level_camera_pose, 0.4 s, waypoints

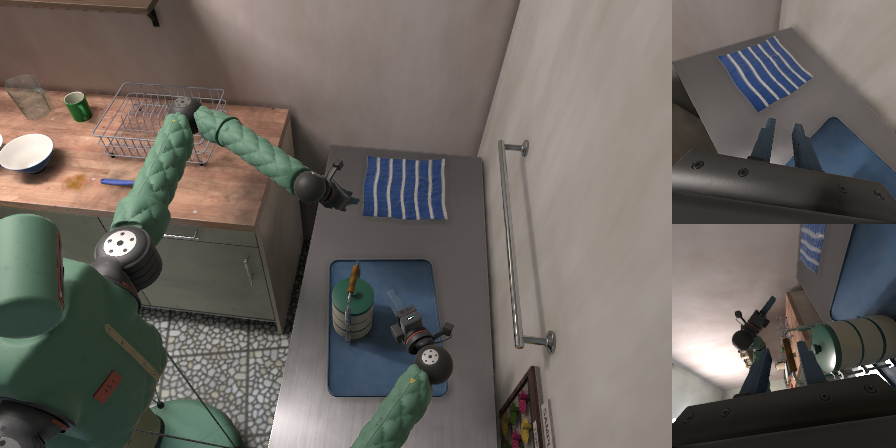R 129 1157 664, -37 17 91, 17 98 -11, 36. L 30 1176 1030, 56 71 43, 60 0 -80, 24. Camera 1427, -1 78 62, 100 2 0
R532789416463517591517598489036 L508794508556571543560500420024

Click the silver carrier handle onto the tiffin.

R535789415465519592520597487036 L508794507
